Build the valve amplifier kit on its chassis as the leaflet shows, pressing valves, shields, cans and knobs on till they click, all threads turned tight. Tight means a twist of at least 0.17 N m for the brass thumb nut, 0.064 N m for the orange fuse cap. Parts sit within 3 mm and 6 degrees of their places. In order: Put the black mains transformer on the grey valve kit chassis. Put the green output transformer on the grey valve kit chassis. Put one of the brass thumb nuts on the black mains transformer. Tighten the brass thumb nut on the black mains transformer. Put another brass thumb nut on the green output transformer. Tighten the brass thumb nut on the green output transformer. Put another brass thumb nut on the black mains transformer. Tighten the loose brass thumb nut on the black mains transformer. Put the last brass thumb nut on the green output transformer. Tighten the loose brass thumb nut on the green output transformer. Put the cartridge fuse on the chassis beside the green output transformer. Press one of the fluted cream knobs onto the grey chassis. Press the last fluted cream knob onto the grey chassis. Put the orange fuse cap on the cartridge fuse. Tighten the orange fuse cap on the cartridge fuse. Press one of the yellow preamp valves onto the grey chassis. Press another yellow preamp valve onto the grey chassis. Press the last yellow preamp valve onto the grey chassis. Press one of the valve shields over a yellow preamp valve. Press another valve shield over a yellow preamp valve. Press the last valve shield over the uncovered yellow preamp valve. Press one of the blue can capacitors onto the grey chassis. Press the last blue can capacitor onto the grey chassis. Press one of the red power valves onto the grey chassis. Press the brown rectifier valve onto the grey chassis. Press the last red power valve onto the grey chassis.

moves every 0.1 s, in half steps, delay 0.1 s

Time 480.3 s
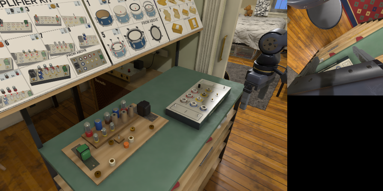C533 R602602394499600501417500445110e654502341

hold
B504502500
B513508500
R498500501 B525516500
B536523500
B544528501
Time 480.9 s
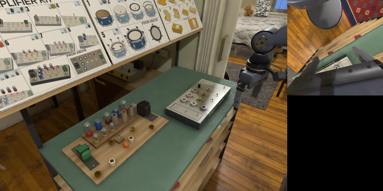C533 R595601398499600501417500445110e648502344

B549530501
B551532500
B549530500
B542526501
B534522501
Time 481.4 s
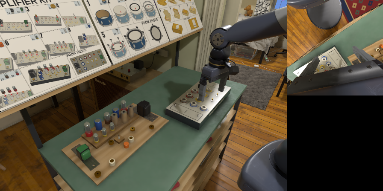C533 R564602412500600500417500444110e616502358

B523515500
B512507500
hold
hold
hold
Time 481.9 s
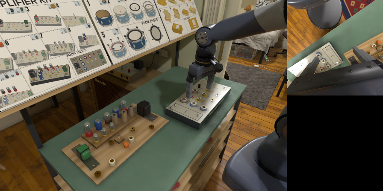C533 R557601414499600501417500444110e609502361

hold
hold
hold
R485510513501498502460
R462520526504494502460
R438534544505492503462
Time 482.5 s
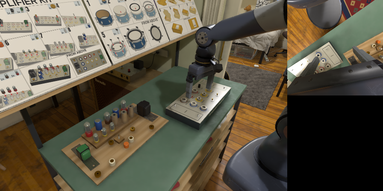C533 R555603416499600501418500443102e606502365

R421544555507488505500
R409552563508486506500
R404554567509486508500
R406554565511486509500
R402556566511486509500
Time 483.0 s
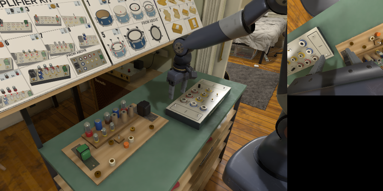C533 R532616432494600507424500434069e586512382

R403558565509486511500
R403558565509486511500
R409554563509488511500
R414552559509488511500
R432542546508490509500
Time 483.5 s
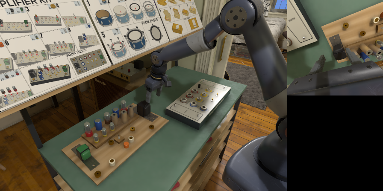C533 R506631449485598514433500426069e567529396

R453528531506494508500
R476510515
R494502505
hold
hold
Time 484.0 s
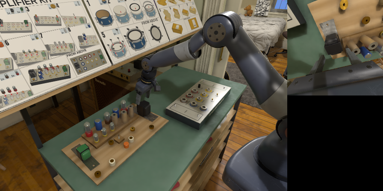C533 R497637455480597516436500423069e563535399

hold
R502496499
hold
R503494497
hold
hold
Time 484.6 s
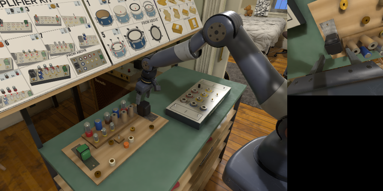C533 R497636455480597516436500423069e563534399

hold
R506510498500498500500
R509526498
R506540498
R504546499
R502542499
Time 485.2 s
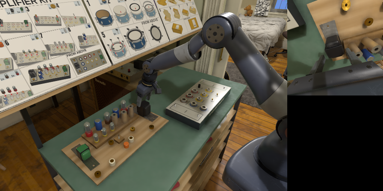C533 R498643455480597516437500423069e562538401

R502532499
R502516499
hold
hold
R503498500500500500475
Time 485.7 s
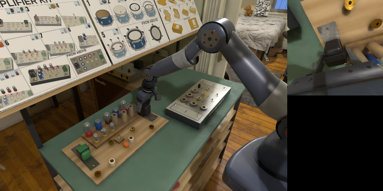C533 R498649455480597516437500423069e560540402

hold
hold
hold
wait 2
R503496500
R503486500
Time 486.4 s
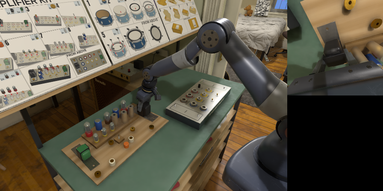C533 R498649455480597516437500423056e560540402

R503472500
R503458500
R500450500
R502454499
hold
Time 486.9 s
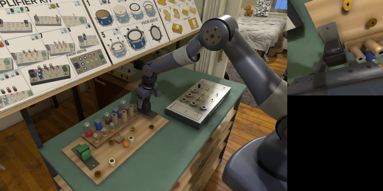C533 R498644455481597516437500423056e562537401

hold
hold
hold
R503488497501500502500
R510478497
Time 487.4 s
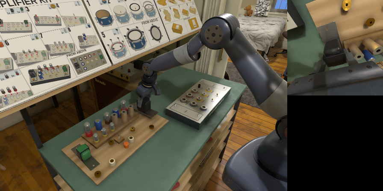C533 R498642455481597516437500423056e562536400

R520462496
R543446493
R577442486
R604446481
R618452479
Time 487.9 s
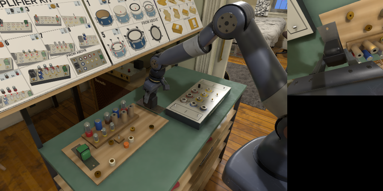C533 R510633452480597516437500423056e570528397

R620458478
R624462477500502500500
R620470478
R613476479
R594490482
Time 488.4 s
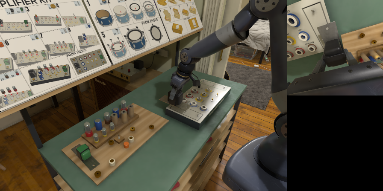C533 R542626447480597517436500423056e589513388

R562504487
R536510493
R513504497
R504498499
hold
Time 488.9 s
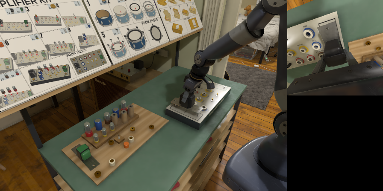C533 R553629445480597517436500423056e596510386

R503490497
hold
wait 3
R502492499
hold
hold
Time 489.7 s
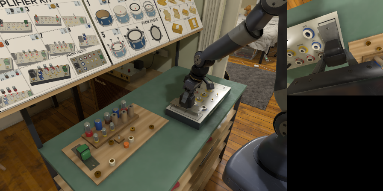C533 R553629445481597517436500423056e596510387

hold
R504490499
R506496498500502500500
R507500499
R506500498
R504500499
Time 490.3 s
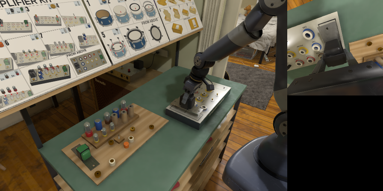C533 R554631445481597517435500424056e595511388

R505500496
R503502497
R503500497
R503500497
R503500497
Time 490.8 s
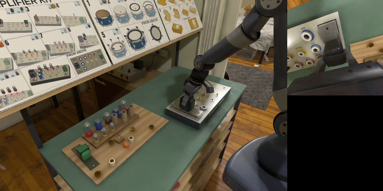C533 R554634445481597517435500424056e594512389

R503502497
R502502499
R502500499
R502498499
R504500499
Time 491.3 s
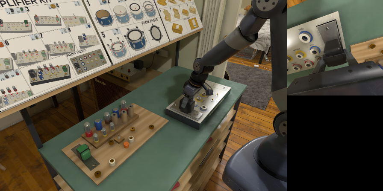C533 R554637445481597517435500424056e593513392

R504502499
R503502497
R503504497
R503490497
hold
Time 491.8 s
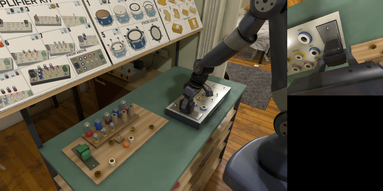C533 R554638445481597517435500424056e592513392

R503490500
hold
hold
hold
R502498499500500500512
hold
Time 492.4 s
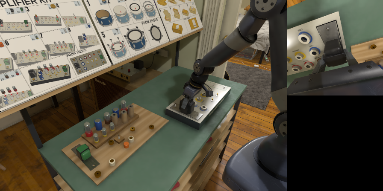C533 R554638445481597517435500424056e592514392

R503500497
hold
R503498497
R503488497
R505474496
R507456496499500498500
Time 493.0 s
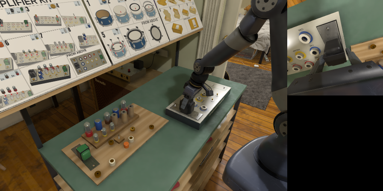C533 R554637445481597517435500424068e593513392

R508446494495496494500
R501446492488486486500
R486458483484472477500
R455480467482448469500
R425502453483426464500
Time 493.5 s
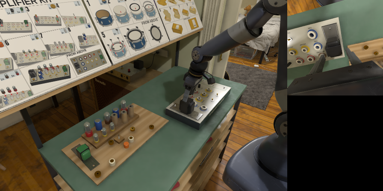C533 R552624441492599506448500415068e592511387

R404514444490416466500
R394516442495412473500
R392516442501412479500
R389518442502412483500
R386518441504414486500
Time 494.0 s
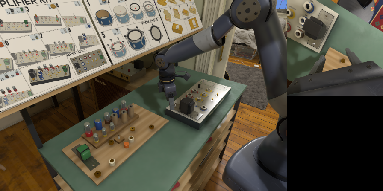C533 R525628426517598505526500403068e569521384

R386516444507416489500
R382516442509416492500
R384516445508418494500
R380516444507416496500
R380514444509416498500
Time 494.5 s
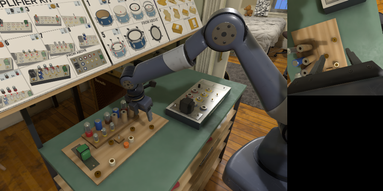C533 R496633413517596524583500444068e553531375

R379514442510416499500
R376516439508416501500
R379516439507418502500
R376516439507418505500
R380516441505420506500
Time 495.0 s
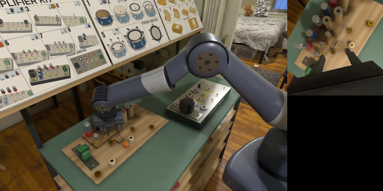C533 R462637396494593537598499519068e541544364

R391516445505428506500
R413514455502442506500
R440510469501460504500
R471504487501480504500
R493500498
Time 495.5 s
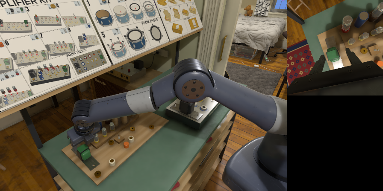C533 R435642382470591530569499572068e532559359

hold
hold
hold
hold
hold
R504496502
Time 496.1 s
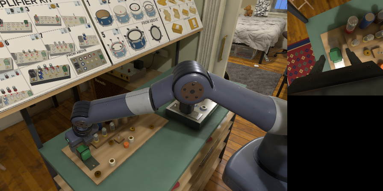C533 R435642382469590530569500572068e532559359

hold
hold
hold
R497504497500500500488
R496512495500502500500
R497528497
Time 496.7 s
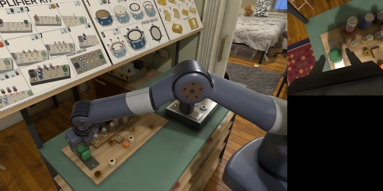C533 R435642382469590530569500572063e532559360

R502540499
R502542499
R502530499
R503516500
R503504500498500501500
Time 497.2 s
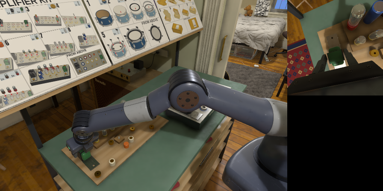C533 R434651382470591530570500572056e530566359

hold
hold
hold
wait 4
R502496499500500500475
hold
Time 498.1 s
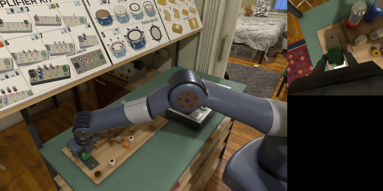C533 R434652382469591529570500572055e530566360

hold
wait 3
R502492499
R502482499
R503470500
R503460500
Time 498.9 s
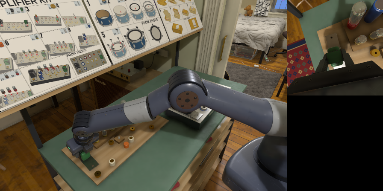C533 R434651382470591529570500572044e530565359

R504464499
R503478497
hold
hold
hold
R508468501501504502500
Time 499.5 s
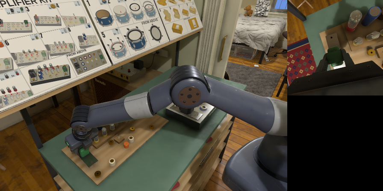C533 R434646382470591529570500572044e531562359

R523440502504514502500
R554416505505536503500
R589412509507560505500
R617416515511580507500
R633430519514592504500
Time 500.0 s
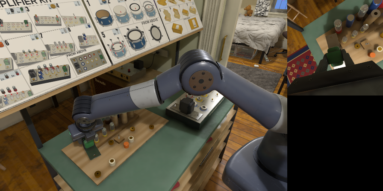C533 R448630383479589541589500545044e540543356

R644442523514602501500
R647452526513604500500
R652458529513608497500
R651464531510610494500
R648470530508612494500
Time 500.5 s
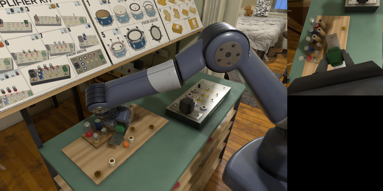C533 R486617390525583550589500454044e549532358

R649472532506614492500
R644474536505614491500
R636478538504614492500
R630480543502616493500
R625482550501616494500
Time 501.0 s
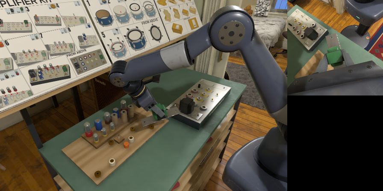C533 R520612398560580509515500401044e557526372

R616484557499614496500
R608488564499614498500
R599490571500614500500
R593490581500612500500
R586492587503608500500
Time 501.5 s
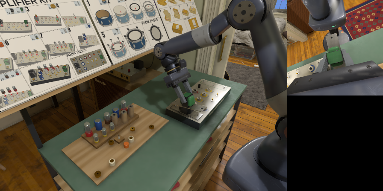C533 R549609415537579450419500441044e579519393

R582496595504606499500
R579498604506606498500
R577500611506606498500
R573502616507604496500
R571506620508602494500
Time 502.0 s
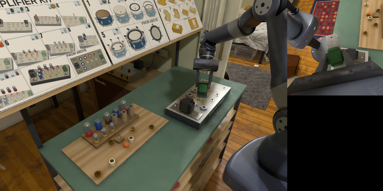C533 R571609442478581445407500537044e603518404

R570508624506602492500
R571510626506600492500
R569514627505596491500
R568518628504596489500
R568526631503596487500
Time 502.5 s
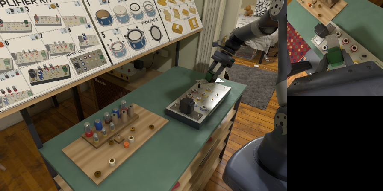C533 R591613475449585487476501597044e619520410

R567532627500592487500
R562546618498584488500
R554556606498574488500
R535556570499550493500
R515548537500526497500
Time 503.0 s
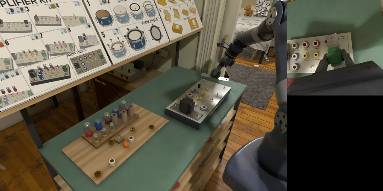C533 R609625508463590523555501584044e624531421

R503528513500510497500
R497510503
R496498498
hold
hold
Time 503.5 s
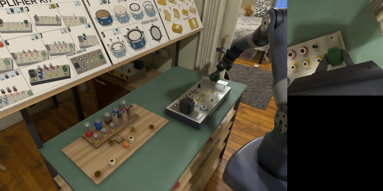C533 R611633513468591527565500576044e624536425

hold
hold
R496494495501500502500
hold
R499494496
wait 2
R503496497
R505500496
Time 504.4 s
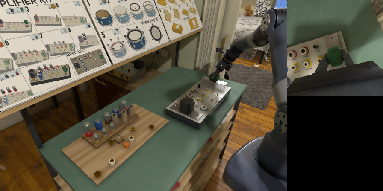C533 R610633513468591527565500576044e623536425

R506504495
R505504496
R503504497
R502504499
R500506497
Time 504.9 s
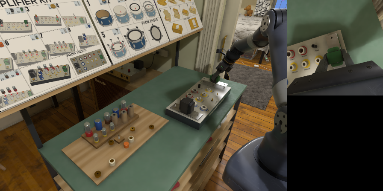C533 R611635513468591527565500576044e624537426

R500504497
R500506497
R500504497
R502506496
R502506496
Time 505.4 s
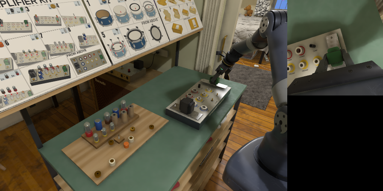C533 R611638513468591527565500576044e624538427

R500506497
R500504497
R502504499
R502504499
R502508496
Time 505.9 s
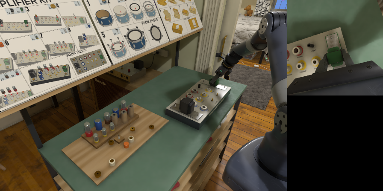C533 R611641513468591527565500576044e624539428

R502494499500500500500
R500494497
hold
hold
hold
